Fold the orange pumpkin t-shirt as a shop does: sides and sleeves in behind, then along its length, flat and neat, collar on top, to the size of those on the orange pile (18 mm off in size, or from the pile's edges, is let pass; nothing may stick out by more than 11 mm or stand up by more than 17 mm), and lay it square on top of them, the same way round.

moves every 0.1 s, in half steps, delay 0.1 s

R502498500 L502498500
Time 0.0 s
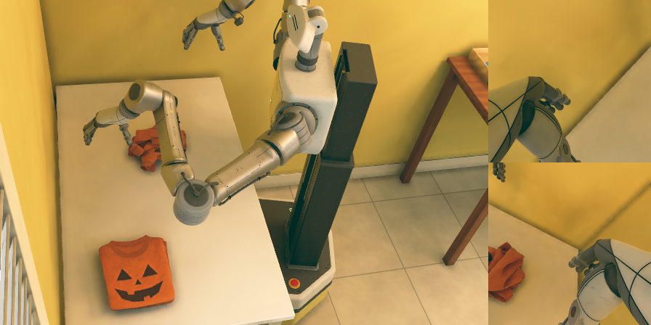C546 R506812674500600500400500502104t509490633i525612635m507613635r489613631e578729740 L439838580500600500600500497104t509510633i525388635m507387635r489387631e507817506

B497503502
B490510506
B481521512
B472531517
B465538522
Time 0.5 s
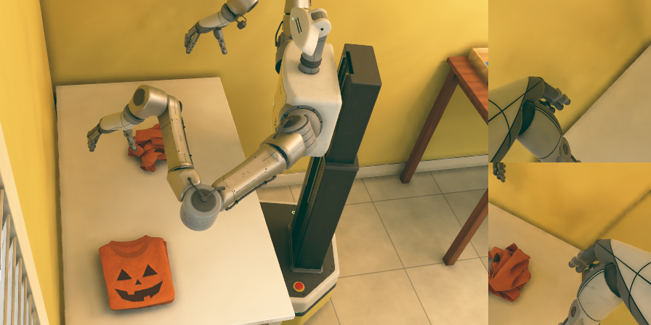C546 R509812667500600499400500500104t509490633i525612635m507613635r489613631e580730736 L445838571500600499600500500104t509510633i525388635m507387635r489387631e513817500

B459543525
R502500500 B457546526
B457546526
B460543525
B465537522
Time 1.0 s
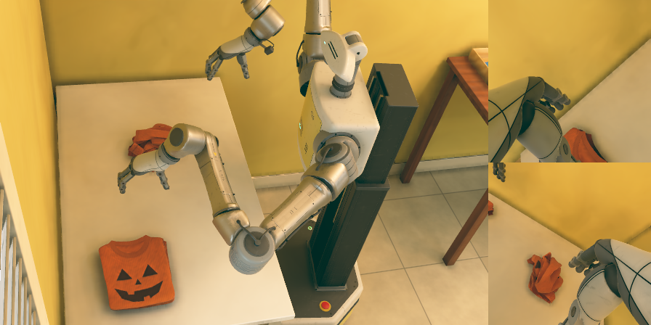C546 R529812634500600500400500491104t509490633i525612635m507613635r489613631e592729711 L474837533500600500600500509104t509510633i525388635m507387635r489387631e546817470

B472530518
B481521512
B490511506
hold
hold
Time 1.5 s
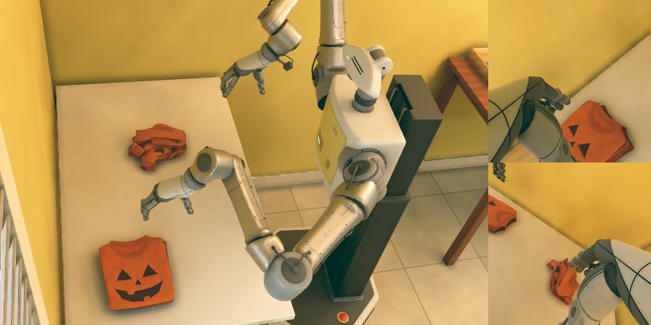C546 R540812618500600500401500486104t509490633i525612635m507613635r489613631e599730696 L489838515500600500599500514104t509510633i525388635m507387635r489387631e567817454

hold
hold
hold
hold
hold
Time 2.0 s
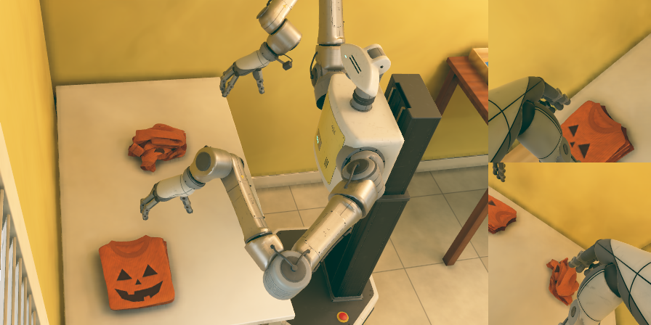C546 R540812619500600500401500486104t509490633i525612635m507613635r489613631e600729696 L489837515500600500599500514104t509510633i525388635m507387635r489387631e568817454

hold
hold
R504500499496504499500
R505500495487510495500
R507502489474518488500e495508513
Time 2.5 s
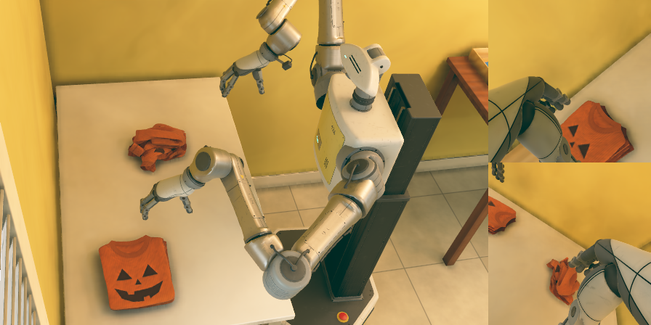C546 R540812618501600498401501488104t509490633i525612635m507613635r489613631e600729696 L489838515500600500599500514104t509510633i525388635m507387635r489387631e568817454

R504504484459528482500e495512519
R503502480448538477500e496516526
R497496477437548470500e494522532
R492486475426560464500e493526537
R478476478418570457500e494532542
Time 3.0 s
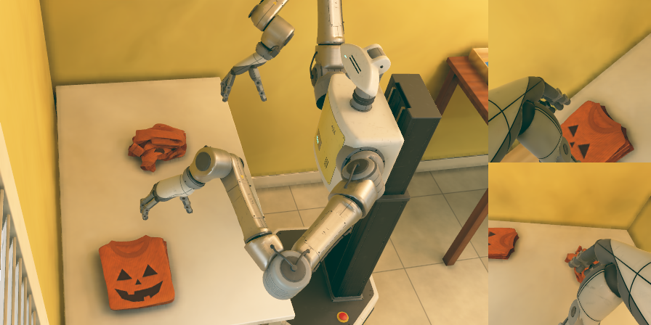C546 R540811611513587452404523517104t509490633i525612635m507613635r489613631e599733702 L489838515500600500599500514104t509510633i525388635m507387635r489387631e568817454

R463466485407578451500e493538546
R445452497398586444500e494546552
R426438517390594436500e494554558
R410434542381598430500
R397440570375602422500
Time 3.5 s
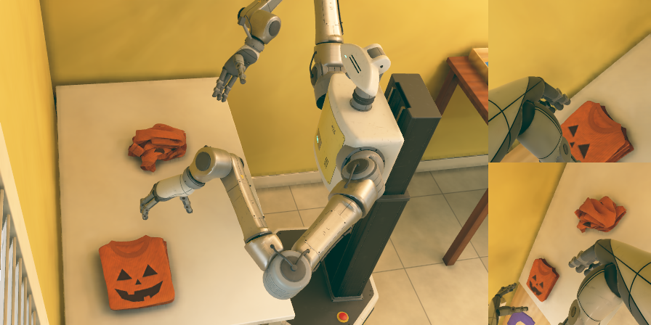C546 R524797608478514404455586523104t509490633i525612635m507613635r489613631e598744715 L489838516500600500599500514104t509510633i525388635m507387635r489387631e568817454

R387458600368602417500
R387490625366600414500
R394534641365598410500
R410578643368596406500
R432618636372596407500
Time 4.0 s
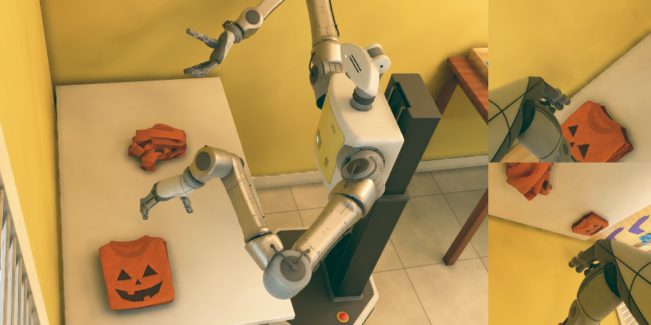C546 R491794641404485478507566425104t509490633i525612635m507613635r489613631e596766732 L489838516500600500599500514104t509510633i525388635m507387635r489387631e568817454

R457648617378594409500e476594531
R479666596383594412500e471600526
R492666566393592416500e460610519
R499644531407582424500e447608506
R503614497428568433500
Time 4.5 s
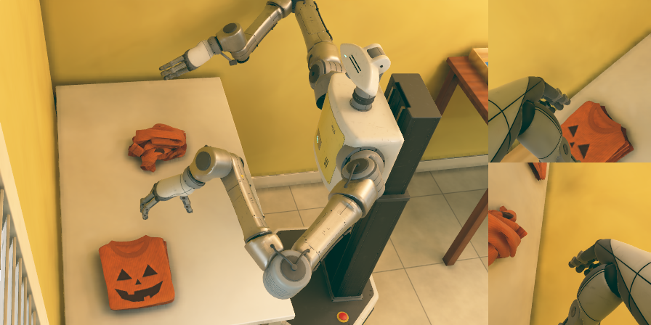C546 R483838669434570528447483417104t509490633i525612635m507613635r489613631e589792740 L489838516500600500599500514104t509510633i525388635m507387635r489387631e568817454

R505586470444552441500
R509566453456540450500
R515552448467532457500
R518540451476522461500
R516530459485516470500
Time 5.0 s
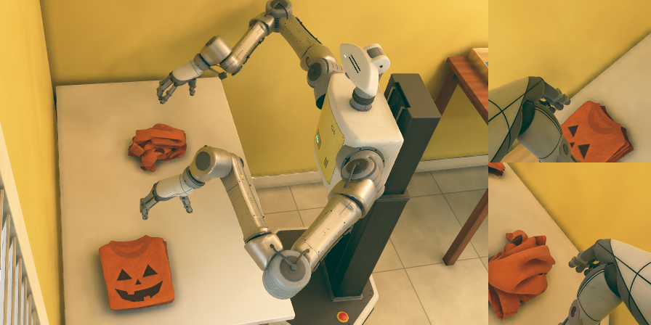C546 R487860659486599506411490455104t509490633i525612635m507613635r489613631e574813737 L489838516500600500599500514104t509510633i525388635m507387635r489387631e568817454

R514518468491510479500
R511510482495506488500
R506502491497502495500
hold
hold
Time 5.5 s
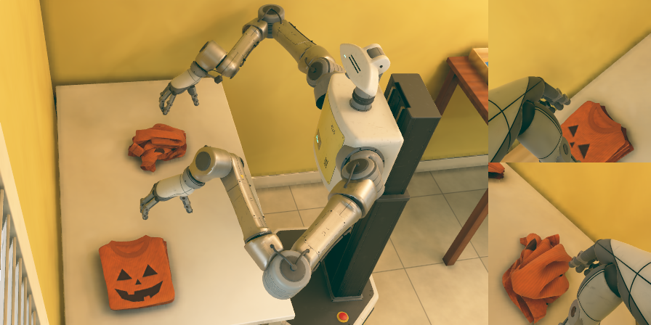C546 R490864653500600500408500462104t509490633i525612635m507613635r489613631e568819734 L489838516500600500599500514104t509510633i525388635m507387635r489387631e568817454

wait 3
R504496501
hold
R502496499
hold
hold
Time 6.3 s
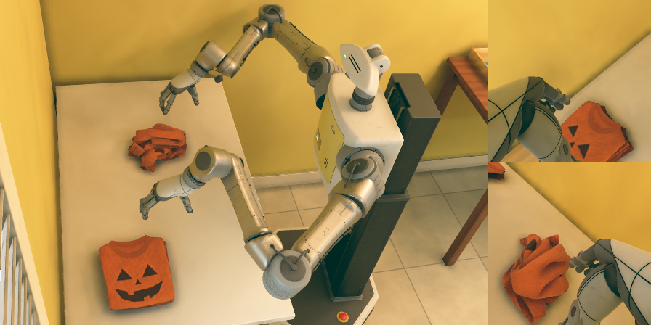C546 R490864653500600500408500462104t509490633i525612635m507613635r489613631e568818734 L489838516500600500599500514104t509510633i525388635m507387635r489387631e568817454

R502500500500502500500t500501500i500499500m500499500r500499500 L495500519500502500500t500499500i500501500m500501500r500501500
R502500500500504500500t501504501i500495501m500495500r500495500 L488502542t501495501i500505501m500505500r500505500
R502504500500506500500t501508501i500492501m500492500r500492500 L477508569500504500500t501492501i500508501m500508500r500508500
R502506500500510500500t502510500i500491500m500490500r500490500 L471510588500506502500t502490500i500510500m500510500r500510500
R502506500500510500500t502510500i500490500m500489500r500490500 L469514595500508502500t502490500i500510500m500511500r500511500
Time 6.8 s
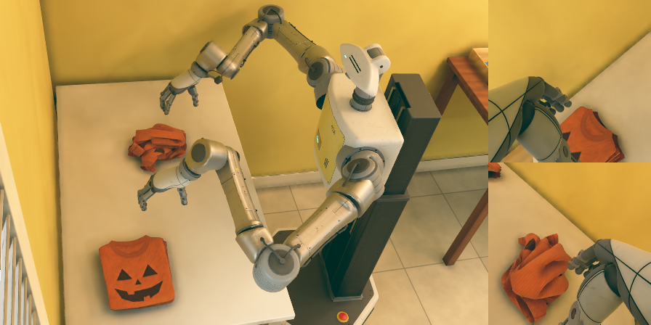C546 R490865653500600500406500465094t510496634i525605636m506606635r489607631e568819733 L485839526500600500599500511093t510503634i525395636m506394635r489393631e561818459

R502506499500510500500t502509500i500491500m500489500r500489500 L469514595500508500500t502491500i500509500m500511500r500511500
R504508499500510500500t502509500i500490500m500489500r500489500 L469516593500508500500t502491500i500510500m500511500r500511500
R504510499500510500500t502510500i500490500m500489500r500489500 L469518593501508502500t502490500i500510500m500511500r500510500
R502510500500510502500t502511500i500490499m500489500r500489500 L469520593501508502500t501496500i500503500m500505500r500505500e453510573
R502510499500510500500t501509500i500496500m500495500r500495500 L469520593501506502500t501497500i500503500m500504500r500504500e458504572
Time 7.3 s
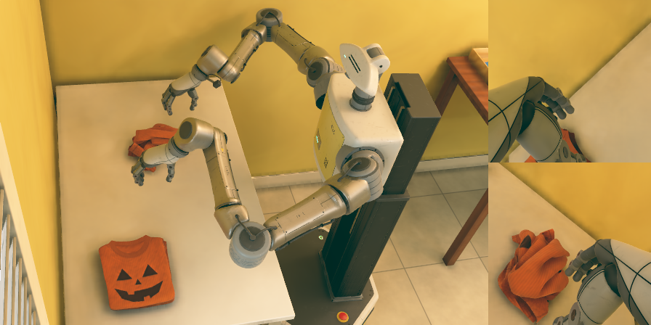C546 R490867653500600500403500474062t512511634i525589636m506589635r489589631e567822733 L476844552500600500600500504061t512488634i525411636m506411635r489410631e546822478

R502510499500510500500t500503500i500496500m500496500r500496500 L468522591501506502500t500498500m500501500
R502512499502510500500t500502500i500497500 L468524589501506504500t501487499i500508499m500504499
R502514499502508500500t500505499i500495499m500497499 L468526589501506504500t500499500i500501500m500501500
R502514499500508500500t500500501i500499500m500499500 L471528588501506504500t500501500
R502516499500510500500t500503500i500498500m500499500 L471530588501508506500i500498500
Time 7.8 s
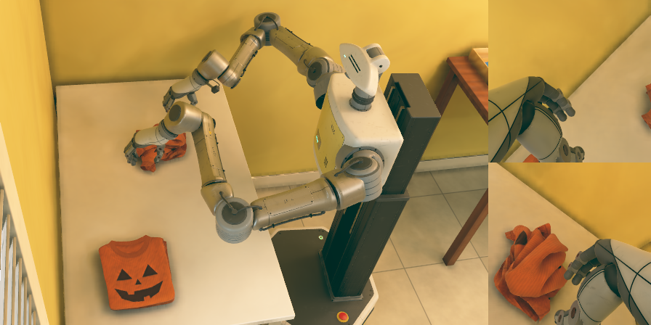C546 R490871653500600500402500482047t514520634i525582635m506583635r489584631e566826732 L467850576499600500600501499052t513482634i525415636m506414635r489413631e536823498

R502518499500510500500t500499500i500501500m500501500 L468532589502508507500
R504520499500510500500 L469536587502506507500e485510579
R502520499500510502500i500501500 L469538585502506507500
R502522499500510500500 L469540585502506507500
R502522499500508500500 L469540585502506507500
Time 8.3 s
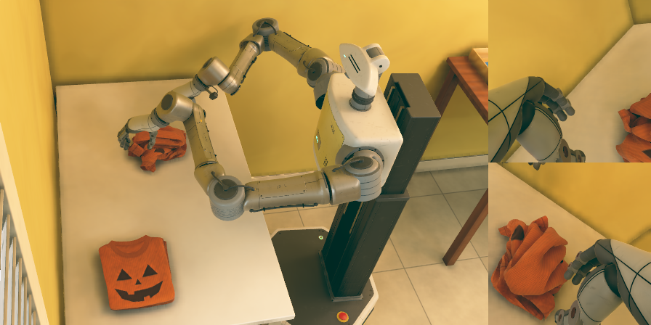C546 R490877653500600500400500492048t513519634i525583635m506583635r489584631e565832730 L458860600495600500600505492055t513485634i525414635m506414635r489413631e531826519

R502522499502508500500 L473538578501506506500
R504520499502508500500 L475536568501506506500
R502514499500506500500 L481528551
R502510499500504500500 L487520536503502503500
L494510517
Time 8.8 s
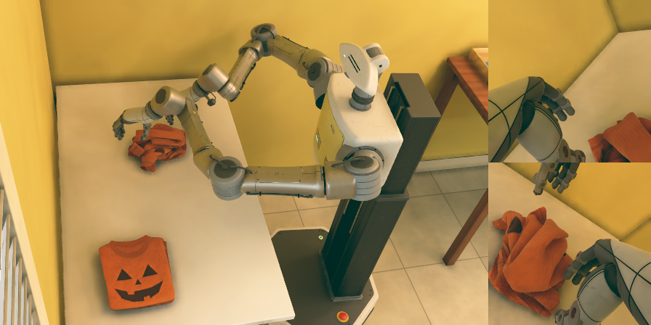C546 R490882654500600500400500498048t513519634i525583635m506583635r489584631e565837728 L451869618492600500599508488055t513485634i525414635m506414635r489413631e531829540

hold
hold
hold
hold
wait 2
L505496497
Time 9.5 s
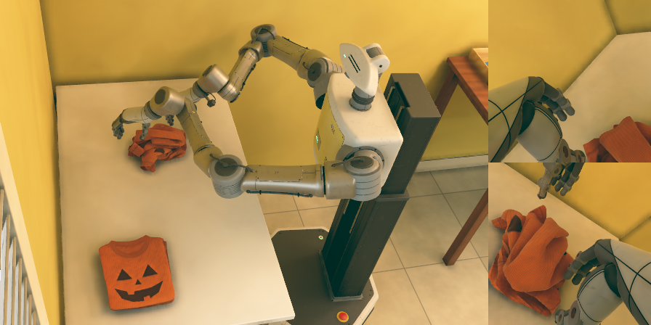C546 R490883654500600500400500499048t513519634i525583635m506583635r489584631e565837728 L450870620492600501599509487055t513485634i525414635m506414635r489413631e532829542

hold
L503496497
hold
hold
R502506499 L504508499e501500502
R505516497 L505522497e501506502
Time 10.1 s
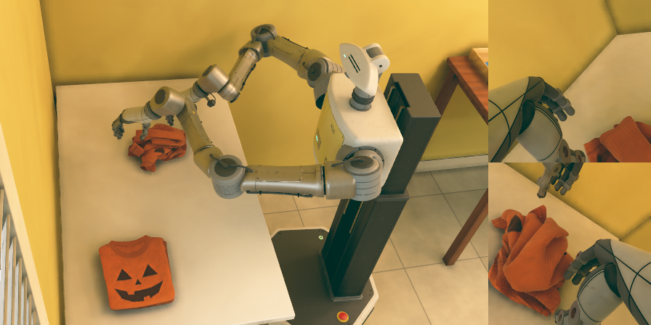C546 R490883654500600500400500499048t513519634i525583635m506583635r489584631e565837728 L450870620491600501599509488055t513485634i525414635m506414635r489413631e532829542

R505528497 L505536497
R505534497500500502500 L505546497500502502500
R505534497 L505546497
R507530498e505516495 L505542497
R505522497e503510497 L505532497
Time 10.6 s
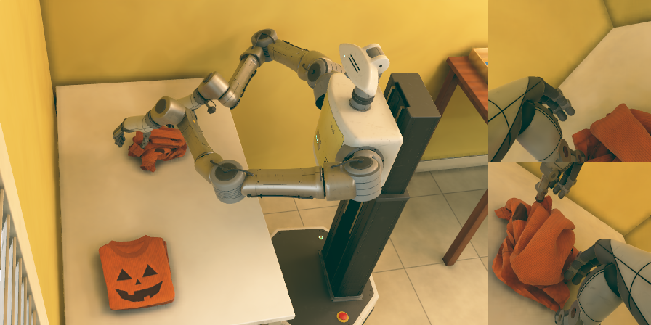C546 R491891653500600500400500499048t513519634i525583635m506583635r489584631e567842728 L451881619491600501599509487055t513485634i525414635m506414635r489413631e533834542

R505516497 L505522497
R504508499 L503512497500500500500
R502502499
hold
hold
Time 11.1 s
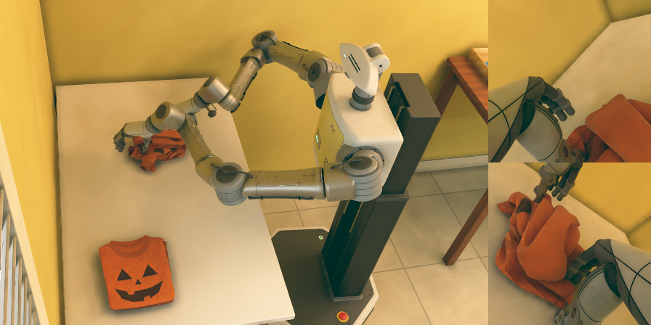C546 R491894653500600500400500499048t513519634i525583635m506583635r489584631e568844727 L451886619491600501599509487055t513485634i525414635m506414635r489413631e534837542

L502496499
R502500499
hold
R502502499
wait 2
R502500499
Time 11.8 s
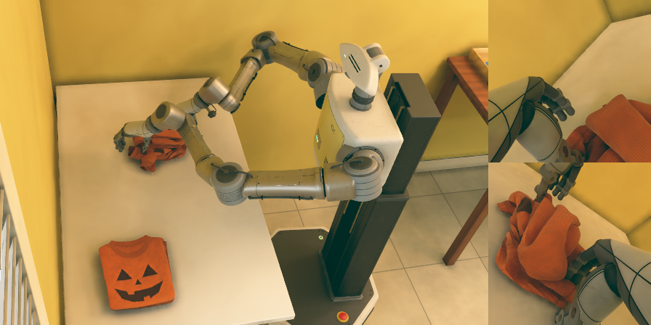C546 R491895653499600500400499499048t513519634i525583635m506583635r489584631e568844727 L451886619491600501599509487055t513485634i525414635m506414635r489413631e534837542

R502502499
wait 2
Rt500501500r500499500
Rt501504500i500496500m500496500r500495500
Rt501505500
Ri500496500m500496500r500495500
Rt501503500i500496500m500496500r500495500
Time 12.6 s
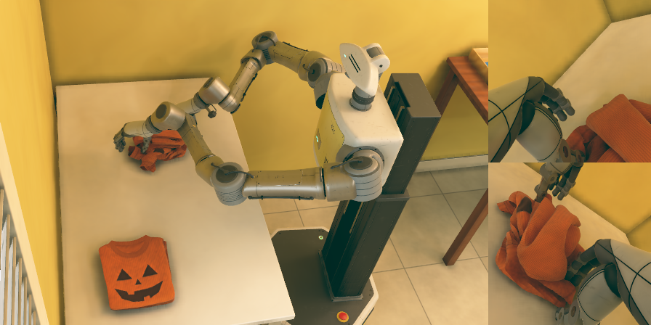C546 R491895653499600500400499499042t514523634i525581635m506580635r489579631e568845727 L451886619491600501599509487055t513485634i525414635m506414635r489413631e534837542

Rt500503500i500496500m500496500r500495500
Ri500496500m500496500r500495500
R502502499t500503500i500495500m500496500r500495500
Rt500503500m500496500r500495500
Rt501503500i500495500m500496500r500495500
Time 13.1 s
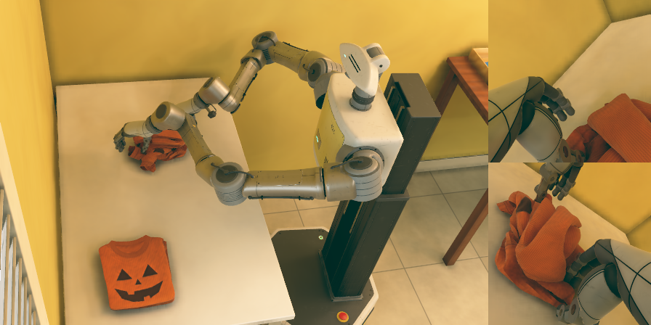C546 R491895653499600500400499499033t515526634i525577635m506574635r489572631e568845727 L451886619491600501599509487055t513485634i525414635m506414635r489413631e534837542

Rt501503500i500495500m500496500r500495500
Rt501503500i500495500m500496500r500495500
Rt501503500i500495500m500496500r500495500
Rt501503501i500494500m500496501r500495500
Rt501503500i500494499m500496500r500495500
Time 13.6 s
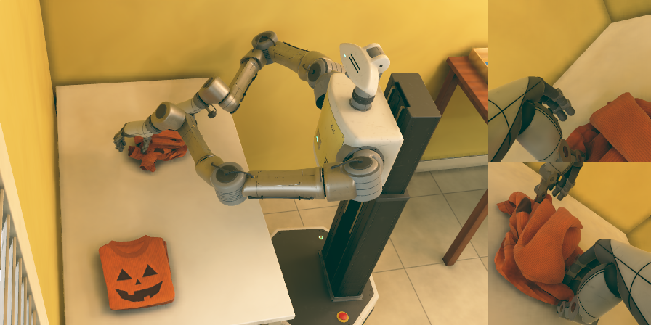C546 R491895653499600500400499499023t515531634i525572636m506568635r489564631e568845727 L451886619491600501599509487055t513485634i525414635m506414635r489413631e534837542

Rt501504500i500493499m500495500r500495500
Rt501505500i500494500m500495500r500495500
Rm500495500r500495500
Rt501504500i500495500m500495500r500494500
R504504499t501505500i499493500m500495500r500494500
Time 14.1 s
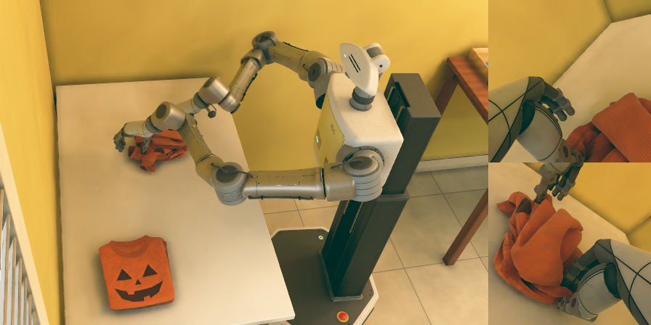C546 R491895653499600500400499499011t516536634i525565636m506561635r489556632e568845727 L451886619491600501599509487055t513485634i525414635m506414635r489413631e534837542

Rt501505500m500495500
R502502499t501505500i499497499m500495500
Rt501506500i500499499m500494500
Rt501507499m500494499
Rt501508499
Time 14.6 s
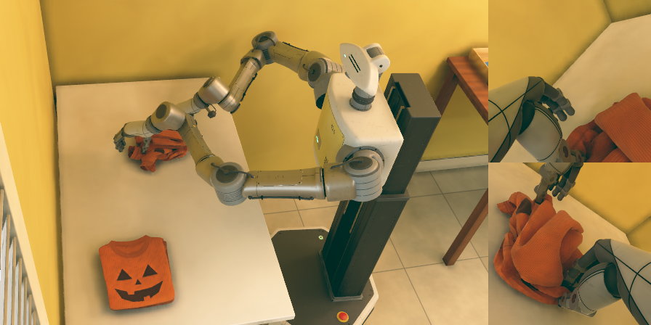C546 R491895653499600500400499499003t517540636i525562636m506555637r489551632e568845727 L451886619491600501599509487055t513485634i525414635m506414635r489413631e534837542

Rt502515495i499492497m500493496
Rt504529488i497484494m499489494
Rt506541479i496477490m498485491
R504500499t505540479m498484491
Rt505539479
R502502500t505539479
Rt505539479i498478490
